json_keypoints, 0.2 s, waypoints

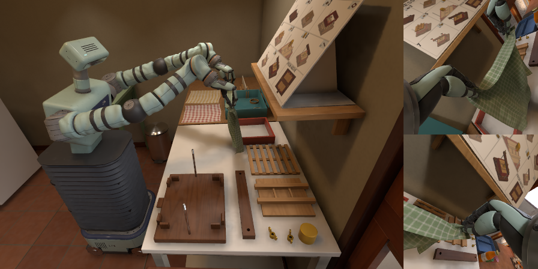R 776 -129 1082, 23 -10 -97, 89 -37 26, 0, tips 13 32 105, 20 40 105, 3 39 105. L 775 80 1082, 22 -14 -96, -83 49 -26, 0, tips 11 -34 106, 19 -41 105, 3 -39 106. Base. Camera 735 -903 1455, -10 83 -55, 99 7 -8
{"right": {"points": [747.6, -117.0, 1197.5, 766.9, -125.7, 1078.9, 784.7, -133.2, 1084.1], "thumb": [12.7, 32.3, 105.2], "index": [20.0, 39.5, 104.7], "middle": [3.2, 39.4, 105.4]}, "left": {"points": [747.8, 96.3, 1198.2, 766.5, 84.7, 1079.8, 783.0, 74.8, 1085.1], "thumb": [11.3, -33.6, 106.0], "index": [18.7, -40.8, 105.1], "middle": [2.7, -39.1, 106.1]}, "base": [0.0, 0.0, 0.000]}

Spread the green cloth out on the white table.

{"right": {"points": [748.4, -117.4, 1198.0, 767.3, -125.6, 1079.4, 785.2, -132.8, 1084.4], "thumb": [13.9, 48.2, 99.4], "index": [16.2, 29.5, 99.9], "middle": [4.1, 36.2, 103.3]}, "left": {"points": [748.2, 95.6, 1198.4, 766.4, 84.5, 1079.9, 783.1, 74.8, 1085.1], "thumb": [14.3, -54.4, 99.0], "index": [16.4, -29.4, 100.6], "middle": [3.9, -33.1, 102.9]}, "base": [-0.1, 0.0, 0.000]}
